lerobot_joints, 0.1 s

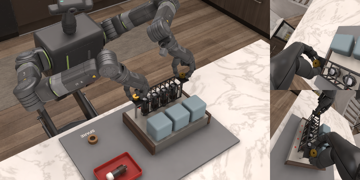R joints 117 24 -77 77 111 -77 -12, 530 -13 188, 0 0 -100, 34 94 0, 23, tips 15 28 124, 24 65 125, 6 65 125, -10 40 66, -21 39 59. L joints 139 32 -109 89 86 -100 95, 553 216 187, 1 0 -100, -69 -72 0, 23, tips 15 -27 124, 24 -66 125, 6 -64 126, -10 -40 66, -21 -39 60. Torso joints 198. Base. Camera 1252 -613 1076, -57 47 -67, 64 77 -1
{"right_j1.pos": 116.5, "right_j2.pos": 24.0, "right_j3.pos": -77.2, "right_j4.pos": 77.1, "right_j5.pos": 110.6, "right_j6.pos": -76.8, "right_j7.pos": -12.1, "right_grip.pos": 23, "right_thumb_x.pos": 14.7, "right_thumb_y.pos": 27.8, "right_thumb_z.pos": 124.5, "right_index_x.pos": 23.5, "right_index_y.pos": 65.2, "right_index_z.pos": 125.2, "right_middle_x.pos": 6.4, "right_middle_y.pos": 65.5, "right_middle_z.pos": 125.0, "right_ring_x.pos": -10.4, "right_ring_y.pos": 40.4, "right_ring_z.pos": 66.0, "right_little_x.pos": -21.3, "right_little_y.pos": 39.4, "right_little_z.pos": 59.4, "left_j1.pos": 139.0, "left_j2.pos": 32.3, "left_j3.pos": -108.6, "left_j4.pos": 89.5, "left_j5.pos": 86.4, "left_j6.pos": -99.7, "left_j7.pos": 94.6, "left_grip.pos": 24, "left_thumb_x.pos": 14.8, "left_thumb_y.pos": -27.2, "left_thumb_z.pos": 124.3, "left_index_x.pos": 23.9, "left_index_y.pos": -65.6, "left_index_z.pos": 125.3, "left_middle_x.pos": 5.9, "left_middle_y.pos": -64.4, "left_middle_z.pos": 125.6, "left_ring_x.pos": -9.5, "left_ring_y.pos": -39.9, "left_ring_z.pos": 66.1, "left_little_x.pos": -20.9, "left_little_y.pos": -39.0, "left_little_z.pos": 59.8, "t1.pos": 197.8, "forward.pos": 0.0, "left.pos": 0.0, "turn_left.pos": 0.0}

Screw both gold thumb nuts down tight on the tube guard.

{"right_j1.pos": 115.4, "right_j2.pos": 23.2, "right_j3.pos": -75.7, "right_j4.pos": 75.0, "right_j5.pos": 112.7, "right_j6.pos": -78.6, "right_j7.pos": -18.2, "right_grip.pos": 20, "right_thumb_x.pos": 14.7, "right_thumb_y.pos": 26.9, "right_thumb_z.pos": 124.4, "right_index_x.pos": 23.5, "right_index_y.pos": 62.1, "right_index_z.pos": 125.2, "right_middle_x.pos": 6.4, "right_middle_y.pos": 61.4, "right_middle_z.pos": 125.0, "right_ring_x.pos": -10.0, "right_ring_y.pos": 40.2, "right_ring_z.pos": 65.3, "right_little_x.pos": -21.0, "right_little_y.pos": 39.5, "right_little_z.pos": 59.6, "left_j1.pos": 138.9, "left_j2.pos": 30.4, "left_j3.pos": -109.2, "left_j4.pos": 87.5, "left_j5.pos": 87.4, "left_j6.pos": -102.3, "left_j7.pos": 98.2, "left_grip.pos": 20, "left_thumb_x.pos": 14.8, "left_thumb_y.pos": -26.0, "left_thumb_z.pos": 124.2, "left_index_x.pos": 23.9, "left_index_y.pos": -60.6, "left_index_z.pos": 125.3, "left_middle_x.pos": 5.9, "left_middle_y.pos": -61.0, "left_middle_z.pos": 125.2, "left_ring_x.pos": -9.5, "left_ring_y.pos": -40.0, "left_ring_z.pos": 66.2, "left_little_x.pos": -20.6, "left_little_y.pos": -38.9, "left_little_z.pos": 59.9, "t1.pos": 197.8, "forward.pos": -0.1, "left.pos": -0.1, "turn_left.pos": 0.0}
